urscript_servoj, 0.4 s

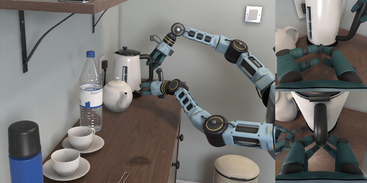R joints -47 137 55 54 -56 72 -100, 653 -368 151, 54 17 -83, 27 -96 -2, 0, tips 19 -5 128, 19 5 129, -19 12 130, -19 -9 130. L joints 76 -14 -63 54 -159 37 -51, 662 -237 76, 76 -60 -23, -62 -78 0, 0, tips 2 0 132, 19 -13 106, -19 -13 105, -19 12 105. Torso joints 420. Camera 421 1395 626, 16 -93 -33, -98 -18 3
servoj([-0.8172, 2.3957, 0.9613, 0.9446, -0.9854, 1.2503, -1.7514]) # right
rq_move(255) # right
set_thumb([0.019, -0.005, 0.128]) # right
set_index([0.019, 0.005, 0.129]) # right
set_middle([-0.019, 0.012, 0.130]) # right
set_ring([-0.019, -0.009, 0.130]) # right
servoj([1.3334, -0.2462, -1.0912, 0.9503, -2.7719, 0.6375, -0.8978]) # left
rq_move(255) # left
set_thumb([0.002, 0.000, 0.132]) # left
set_index([0.019, -0.013, 0.106]) # left
set_middle([-0.019, -0.013, 0.105]) # left
set_ring([-0.019, 0.012, 0.105]) # left
set_torso([0.420])

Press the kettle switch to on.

servoj([-0.8011, 2.3678, 0.9607, 0.9891, -0.9974, 1.2131, -1.7392]) # right
set_thumb([0.018, 0.013, 0.118]) # right
set_index([0.019, -0.026, 0.105]) # right
set_middle([-0.019, -0.024, 0.106]) # right
set_ring([-0.019, 0.029, 0.101]) # right
servoj([1.4106, -0.3446, -1.2747, 0.6653, -2.7019, 0.4347, -0.7902]) # left
set_thumb([0.001, -0.001, 0.133]) # left
set_ring([-0.019, 0.013, 0.105]) # left
